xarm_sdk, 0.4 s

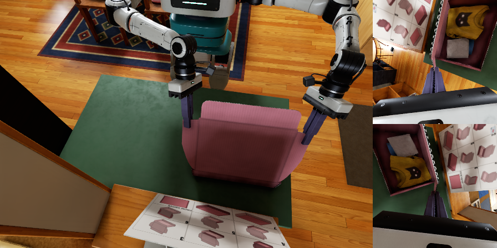R 633 75 245, 52 13 -84, 82 -35 45, 2. L 616 466 237, 53 -9 -84, -79 -41 -45, 2. Base. Camera 986 180 903, -46 -15 -87, -22 97 -5
right.set_servo_cartesian([633.0, 74.6, 245.0, 151.9, -16.8, 75.5])
right.set_gripper_position(16)
left.set_servo_cartesian([615.8, 466.3, 237.1, -151.8, -17.0, -71.3])
left.set_gripper_position(15)
base.move(0.0, 0.0, 0.0)

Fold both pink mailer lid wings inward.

right.set_servo_cartesian([625.5, 79.4, 241.3, 154.4, -22.6, 63.5])
right.set_gripper_position(24)
left.set_servo_cartesian([609.0, 461.5, 233.1, -154.4, -22.5, -59.8])
left.set_gripper_position(20)
base.move(0.2, 0.0, 0.0)
